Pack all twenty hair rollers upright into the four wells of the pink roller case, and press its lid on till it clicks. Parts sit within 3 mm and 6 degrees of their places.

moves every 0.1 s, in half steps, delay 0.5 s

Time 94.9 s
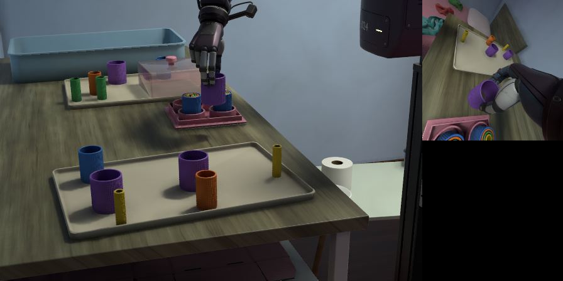C520 R506581592499600500474499403047t513508605i520568606m505568606r492534548l482534543e540529673

R501504506
hold
hold
hold
hold
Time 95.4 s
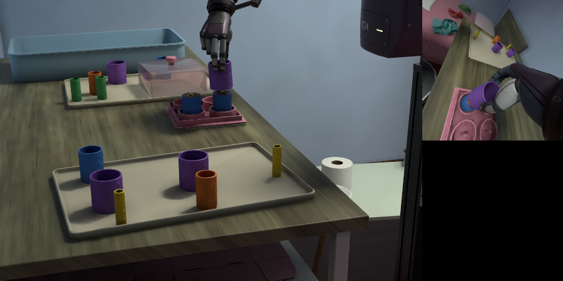C520 R510580608500600500478500402046t513509605i520566605m505568605r492535547l482535542e554530682

hold
R504502498501500502500
R505506498502500505500
R507508497503500507500
R507510497504500509500
R505512498503500507500
R505510496
R501510497501500502500
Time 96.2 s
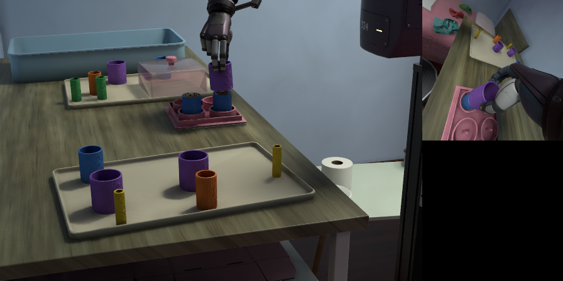C520 R510581609498600501478500402046t513509605i520566605m505568605r492535547l482535542e555530683

R501512497
R501512497
R501510497
R499510498
R501512497
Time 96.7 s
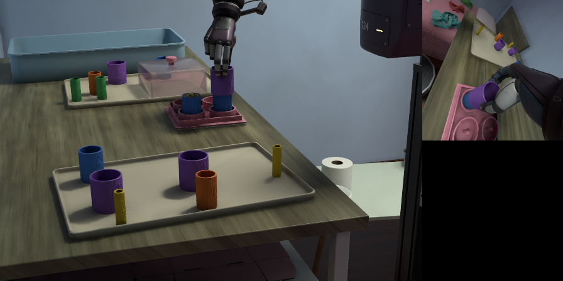C520 R511584608494600503478501402046t513509605i520566605m505568605r492535547l482535542e556531683

R501512497t499513499r500501500
R501510497
R501510497
R501512497
R500512500
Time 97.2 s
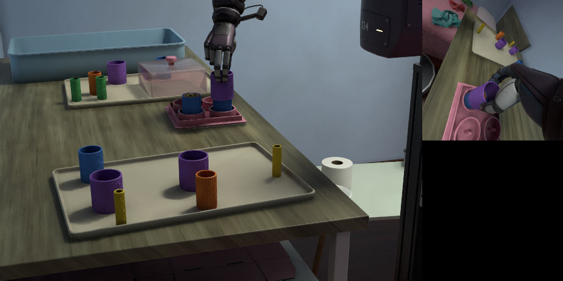C520 R511587608493600503478501402046t513509605i520566605m505568605r492535547l482535542e555531683

R499510498
R501510497
R501510497t501513499
R502512499
R502512499
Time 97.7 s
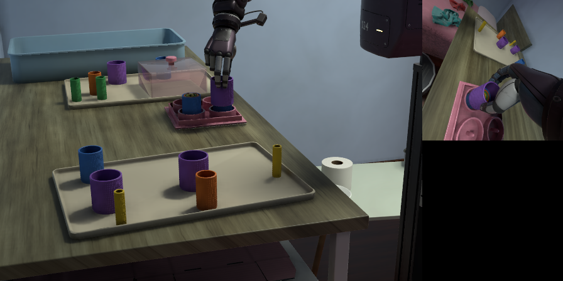C520 R511590608494600503478501402046t512509605i520566605m506569605r492536547l482535542e554532682

R501512497
R499510498
R499510498
R501512497
R501512497
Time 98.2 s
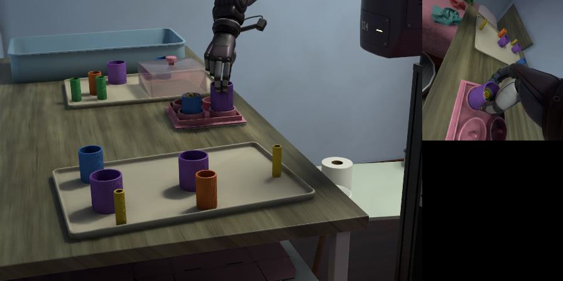C520 R511593608493600503478501402046t512509605i520566605m506569605r492536547l482535542e554532682

R501510497
R502510499t502513499
R502508499
hold
hold
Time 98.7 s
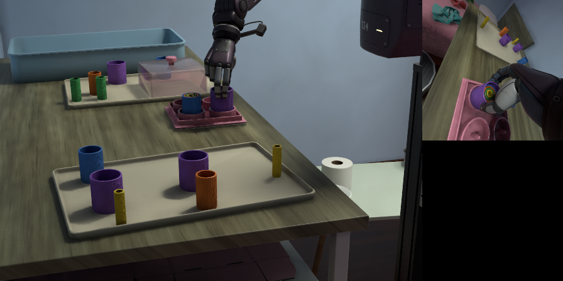C520 R511596608493600503478501402046t512509605i520566605m506569605r492536547l482535542e553533682

R501500497
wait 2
R501502497t500510499i499497500m500495499
R501504497t500503500i500499500m500498500
Rt500499500i500501500m500501500
R500502500500500500500t500497500i500503500m500503500
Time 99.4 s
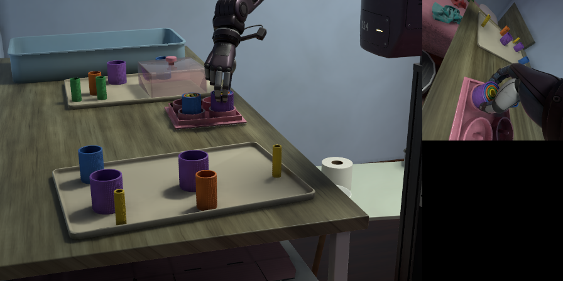C520 R511598608493600503478501402046t513509605i520566605m505568605r492536547l482535542e553534682

Rt500495500i500505500m500505500
Rt500492500i500510500m500508500r500500501l500498502
R501490497t500495500m500506500r500498505l500498505
R501480497t500498500r500499504l500499503
R501470497l501499505
R501468497r500498503
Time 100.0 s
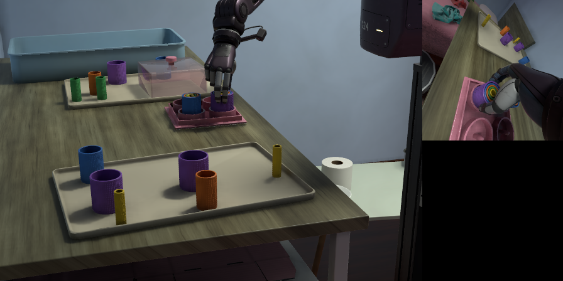C520 R511599608493600503478501402053t513505605i520569605m506572605r492536547l482535542e553534682

R501480497r500498503
Rl500500501
Rr500500501
Rr500501501
R499498494t500505500i500493500m500494500r500501501l500500501
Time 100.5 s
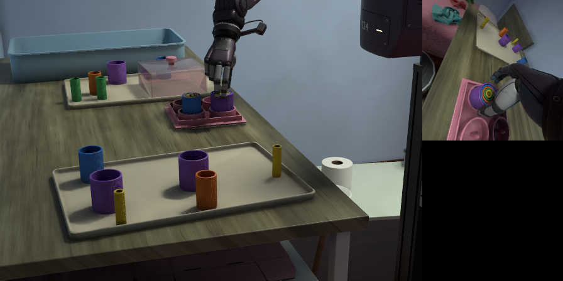C520 R511593608493600502478501402065t513501605i520577605m506577605r492534552l482532548e554533682

R497490475t500511500i500487500m500488500
R494486448t500511500i500488500m500488500e458496480
R490490410499500498500t500510500i500495500m500495500e425494455
R491494383t500503500i500497500m500496500
R497498367498500496500t500503500
R507498365t500501500m500499500
R518498366499500498500t500506499i500496499m500497499r500500499l500501499
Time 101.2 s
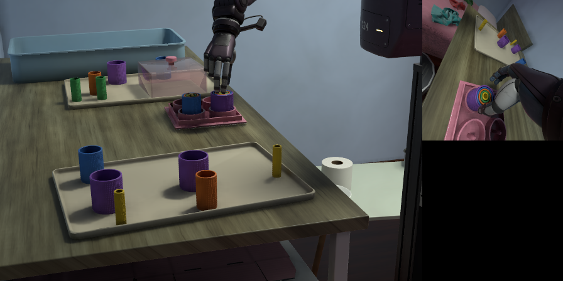C520 R510592607493600502478501402054t513505605i520571605m506572605r492534555l482532550e553533681

R527498367499500498500t500502500i500499500m500499500r500500501
R538498371497500497500r500500501e438514383
R548498373497500497500
R559498379t500499500l500500501
R566498384499500498500
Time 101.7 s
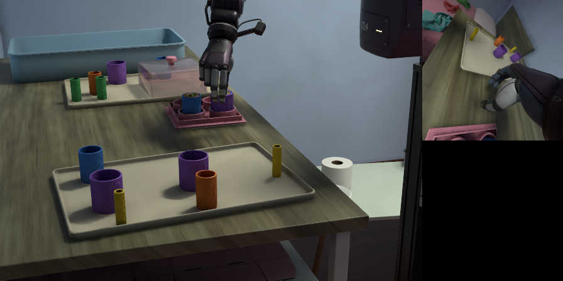C520 R510590574496600502478501402037t513514605i520563605m506564605r492534555l482532550e524534657

R566498398
R562502415497500499500
R550508440497500499500e501516429
R534512463e502508455
R517508484e502506479
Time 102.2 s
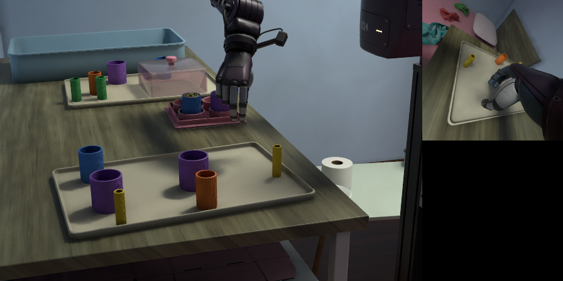C520 R520590544498600501478501402034t513516605i520563605m506563605r492534556l482533550e513537631

hold
R502500499
hold
hold
hold
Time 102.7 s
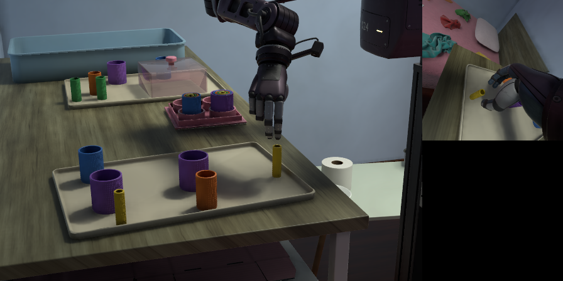C520 R533592524500600501478500402035t513515605i520563605m506563605r492534556l482533550e511542608

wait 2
R500512500t500505500i500495500m500495500
R500524500
R500534500t500505500i500495500m500495500
R502534499t500505500i500495500m500495500
R502526499t500505500i500495500m500495500
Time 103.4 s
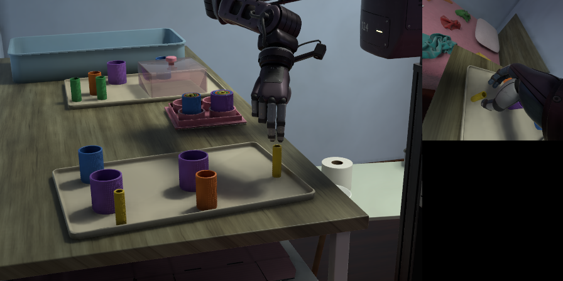C520 R534592523500600500478500402035t513515605i520563605m506563605r492534556l482533550e511542608

R502512499t500505500i500495500m500495500
Rt500504500i500495500m500495500
Rt500505500i500495500m500495500
Rt500505500i500495500m500495500
Rt500503499i500499499m500499499
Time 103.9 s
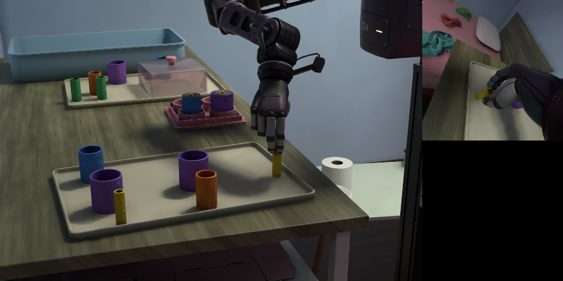C520 R534599523500600500478500402021t513522605i520555605m505556605r492534556l482533550e512547608

Rt500507497i499497498m500498498r500500499l501500499
Rt501512496i499496498m499496497r500500497l501500498
R500496500t501513496i499494499m499494498
R494478505499502498500l500500498
R482458515499506498500i499494498m500494498r500500498l500500498
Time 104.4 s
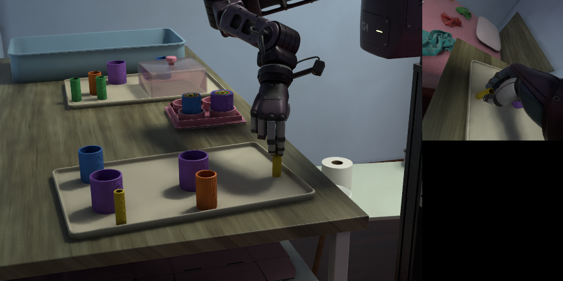C520 R534600524500600500478500402012t513526605i520550606m506550606r492534556l482533550e513548608

R452458544500516500500t501511497r500500498
R421468573501526502500t501507498i499497498m500495498r500500498l500500498
R410474592500530500500r500500498e507470602
R414476596500532500500i499497499r500500498l500501498e514468603
R420478600502532499500r500500498
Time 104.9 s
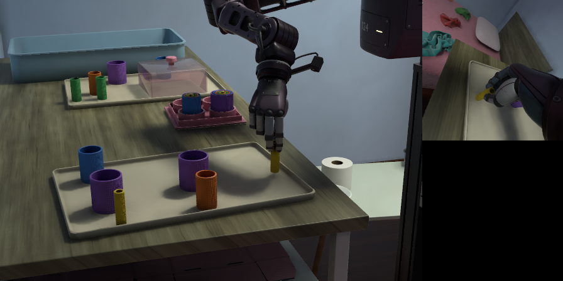C520 R533597524500600500477500403010t513528604i520549606m505550606r492534553l482533548e512547609

R425478605502532499500t500509497i499496499r500501498l500501498
R431478610500532500500t500508498
R438478616501534502500t500509498
R446478619503534501500t501510497i499495498m500494497r499501499e553480588
R453478620502534499500t501509497i499496499m500495497e559474587
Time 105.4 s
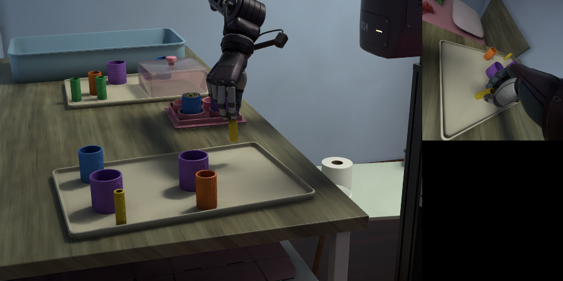C520 R510588549500600500452500413010t513527604i520550605m505550605r492533550l482534545e514538636

R463480622502532499500t501510497
R470482628502532499500t501509497r500501499l500501499
R477486629501532502500t501510497
R485500627501532502500t501511496i499495498m500494497
R492518613502528499500m500494498
